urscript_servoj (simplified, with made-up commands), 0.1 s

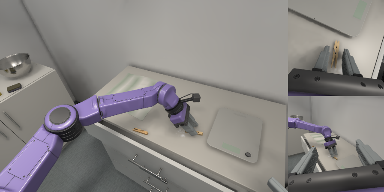R joints 147 100 58 129 -33 -40 138, 462 -226 294, 59 80 -7, 78 -54 32, 94. L joints 98 19 76 60 108 66 -62, 656 4 29, 14 -56 -82, -97 -25 0, 33. Torso joints 632. Camera 239 -94 592, 59 46 -66, 53 -84 -11
right: servoj([2.5669, 1.7457, 1.0083, 2.2507, -0.5834, -0.6947, 2.4082])
right: rq_move(0)
left: servoj([1.7122, 0.3264, 1.3207, 1.0514, 1.8890, 1.1558, -1.0825])
left: rq_move(165)
set_torso([0.632])

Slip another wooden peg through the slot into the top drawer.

left: servoj([1.6962, 0.3227, 1.3197, 1.0495, 1.8868, 1.1390, -1.0798])
